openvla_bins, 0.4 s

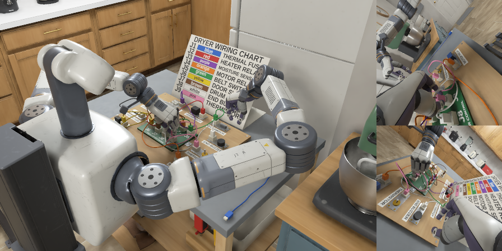R 170 -23 1198, 2 82 57, -70 -40 59, 10, tips 15 29 124, 15 64 125, 6 43 74, -10 40 66, -22 39 59. L -61 26 1242, 27 70 66, -79 -23 57, 2, tips 11 -35 124, 16 -58 126, 7 -45 63, -10 -43 56, -22 -42 51. Base. Camera 789, -2 -82 -57

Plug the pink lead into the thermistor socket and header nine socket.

128 128 128 128 128 128 26 128 128 128 128 128 128 128 128 128 128 128 128 128 128 128 128 131 131 130 131 122 0 128 128 128 128 128 128 128 128 128 128 128 128 128 128 128 128 128 128
